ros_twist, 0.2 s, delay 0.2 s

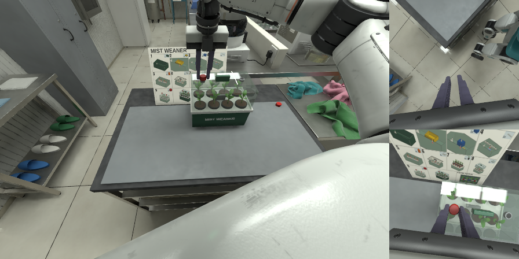R 596 -258 248, 16 -5 -99, -34 -94 -1, 29. L 311 360 291, 0 0 -100, -84 -54 -1, 20. Base. Head -23 52. Camera 140 -29 529, 57 -24 -78, -39 -92 0

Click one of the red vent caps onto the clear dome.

right_twist: {linear: {x: -0.001, y: -0.004, z: -0.016}, angular: {x: 0.00, y: 0.00, z: 0.00}}
right_gripper: {position: 0.000}
left_twist: {linear: {x: 0.000, y: 0.000, z: 0.000}, angular: {x: 0.00, y: 0.00, z: 0.00}}
left_gripper: {position: 0.020}
cmd_vel: {linear: {x: 0.000, y: 0.000}, angular: {z: 0.00}}
head: {pan: 0.00, tilt: 0.00}
